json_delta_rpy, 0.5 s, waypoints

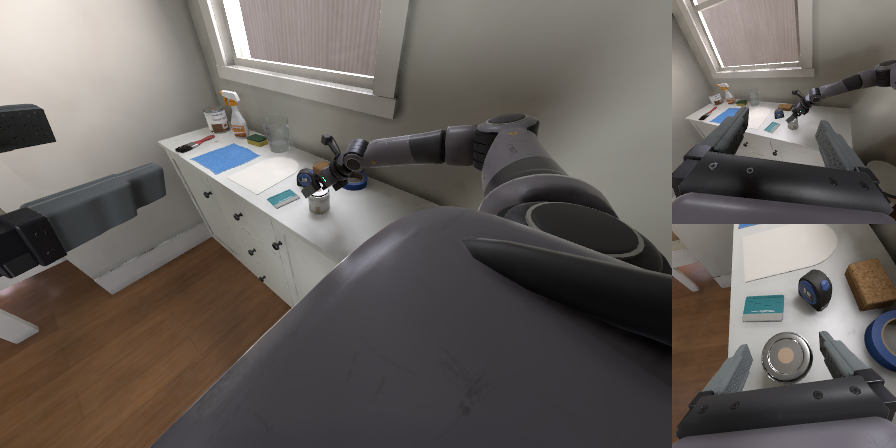R 547 -498 890, 70 0 -71, 0 -100 0, 94. L 365 -67 1211, 40 -90 -16, -88 -34 -32, 94. Camera 111 -64 1290, 47 -57 -68, -77 -64 0

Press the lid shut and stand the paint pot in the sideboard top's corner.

{"right": {"position": {"x": -0.9, "y": -0.8, "z": -54.0}, "rotation": {"roll": 0.0, "pitch": 0.0, "yaw": -0.5}}}
